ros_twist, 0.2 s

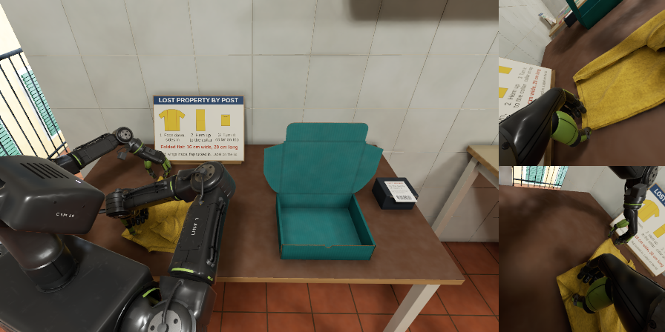R 331 198 837, -3 -1 -100, 80 60 -3, 29, tips 15 25 125, 21 69 125, 4 69 126, -12 69 122, -28 71 109. L 602 299 834, 1 -1 -100, -46 89 -1, 27, tips 14 -26 125, 21 -68 125, 4 -68 125, -13 -69 122, -28 -70 109. Base. Camera -100 -420 1572, 74 31 -60, 38 -92 -1

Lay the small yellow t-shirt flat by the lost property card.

right_twist: {linear: {x: 0.000, y: 0.005, z: -0.016}, angular: {x: 0.00, y: -0.01, z: -0.07}}
right_gripper: {position: 0.029}
right_thumb: {thumb_x: 0.000, thumb_y: 0.000, thumb_z: 0.000}
right_index: {index_x: 0.000, index_y: 0.000, index_z: 0.000}
right_middle: {middle_x: 0.000, middle_y: 0.000, middle_z: 0.000}
right_ring: {ring_x: 0.000, ring_y: 0.000, ring_z: 0.000}
right_little: {little_x: 0.000, little_y: 0.000, little_z: 0.000}
left_twist: {linear: {x: 0.001, y: 0.001, z: -0.012}, angular: {x: 0.00, y: 0.00, z: 0.00}}
left_gripper: {position: 0.027}
left_thumb: {thumb_x: 0.000, thumb_y: 0.000, thumb_z: 0.000}
left_index: {index_x: 0.000, index_y: 0.000, index_z: 0.000}
left_middle: {middle_x: 0.000, middle_y: 0.000, middle_z: 0.000}
left_ring: {ring_x: 0.000, ring_y: 0.000, ring_z: 0.000}
left_little: {little_x: 0.000, little_y: 0.000, little_z: 0.000}
cmd_vel: {linear: {x: 0.000, y: 0.000}, angular: {z: 0.00}}
